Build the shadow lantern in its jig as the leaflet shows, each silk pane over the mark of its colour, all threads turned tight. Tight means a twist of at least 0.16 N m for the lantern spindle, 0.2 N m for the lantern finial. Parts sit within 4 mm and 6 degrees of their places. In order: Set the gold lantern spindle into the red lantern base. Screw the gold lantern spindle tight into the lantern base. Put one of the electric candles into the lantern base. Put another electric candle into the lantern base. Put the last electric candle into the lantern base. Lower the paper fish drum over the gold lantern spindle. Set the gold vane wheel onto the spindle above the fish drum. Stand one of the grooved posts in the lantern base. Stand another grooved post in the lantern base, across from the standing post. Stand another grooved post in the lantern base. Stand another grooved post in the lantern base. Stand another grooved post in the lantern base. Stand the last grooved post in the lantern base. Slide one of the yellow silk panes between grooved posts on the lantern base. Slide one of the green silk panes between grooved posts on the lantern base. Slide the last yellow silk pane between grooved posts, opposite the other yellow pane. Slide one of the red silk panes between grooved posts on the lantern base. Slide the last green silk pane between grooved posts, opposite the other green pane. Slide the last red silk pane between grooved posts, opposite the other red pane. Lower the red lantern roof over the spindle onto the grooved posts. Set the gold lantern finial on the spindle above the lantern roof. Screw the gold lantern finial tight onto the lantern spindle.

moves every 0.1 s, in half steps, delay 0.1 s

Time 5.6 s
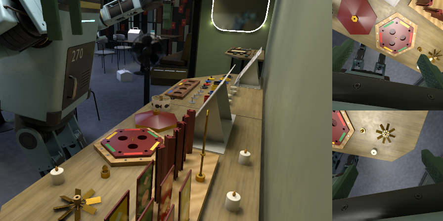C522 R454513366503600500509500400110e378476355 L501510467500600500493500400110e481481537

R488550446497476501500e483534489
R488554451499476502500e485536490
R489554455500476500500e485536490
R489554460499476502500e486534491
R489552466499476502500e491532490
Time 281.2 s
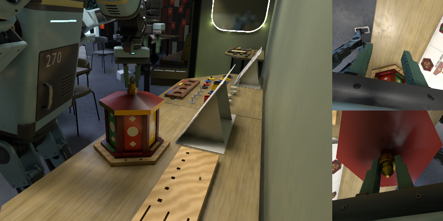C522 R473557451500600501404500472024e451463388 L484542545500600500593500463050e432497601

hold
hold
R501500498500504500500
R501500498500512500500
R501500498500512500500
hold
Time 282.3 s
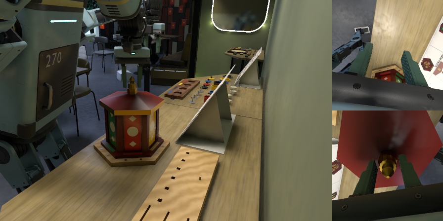C522 R473557450500600501403500476045e451463388 L484542545500600500593500463050e432497601

hold
hold
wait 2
R499480502
R499460502
R500450500
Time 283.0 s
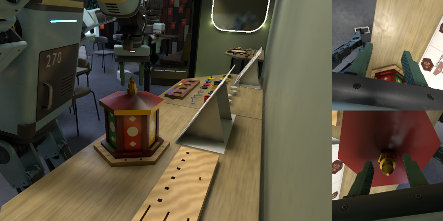C522 R473554450500600501403500477050e450462387 L484542545500600500593500463050e432497601

R496452494
R488458481
R476466461
R457470439
R443472423e441480423
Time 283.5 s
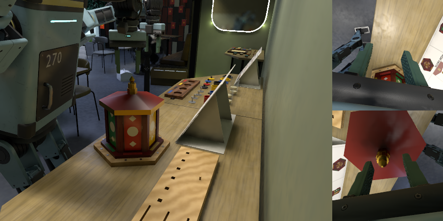C522 R467542442500600501403500477050e442457376 L484542545500600500593500463050e432497601

R436474421e436488414
R438478426499500502500e447512408
R453486444e463520428
R469492463
R485496482
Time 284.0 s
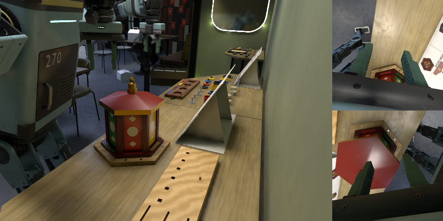C522 R454537425500600501403500477050e429458356 L484542545500600500593500463050e432497601

hold
hold
hold
hold
hold
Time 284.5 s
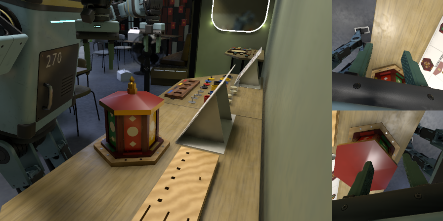C522 R453537424500600501403500477050e428458355 L484542545500600500593500463050e432497601

hold
hold
hold
hold
hold
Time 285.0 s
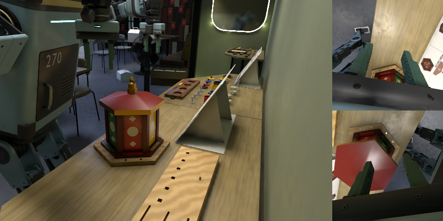C522 R453537424500600501403500477050e428458355 L484542545500600500593500463050e432497601

done
